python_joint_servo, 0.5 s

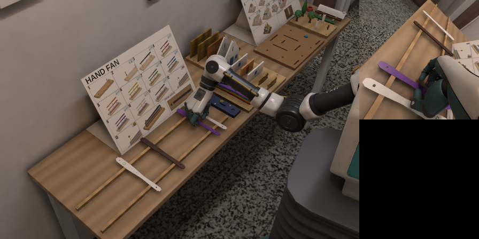R joints 37 3 76 39 -100 -70, 546 -152 798, 0 -1 -100, 20 98 -1, 9, tips 17 30 107, 17 64 108, 6 43 74, -10 40 66, -22 39 59. Torso joints 324. Base. Camera 105 782 1866, 34 -61 -72, -87 -49 0
arm.servo_j([0.641, 0.050, 1.329, 0.675, -1.741, -1.217])
arm.gripper.move(0.009)
arm.move_thumb(0.017, 0.030, 0.107)
arm.move_index(0.017, 0.064, 0.108)
arm.move_middle(0.006, 0.043, 0.074)
arm.move_ring(-0.010, 0.040, 0.066)
arm.move_little(-0.022, 0.039, 0.059)
torso.move(0.324)
base.move(0.000, 0.000, 0.000)

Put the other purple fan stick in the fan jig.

arm.servo_j([0.634, 0.051, 1.310, 0.673, -1.721, -1.233])
arm.gripper.move(0.008)
arm.move_thumb(0.018, 0.033, 0.107)
arm.move_index(0.018, 0.061, 0.108)
arm.move_middle(0.006, 0.044, 0.074)
arm.move_little(-0.021, 0.039, 0.059)
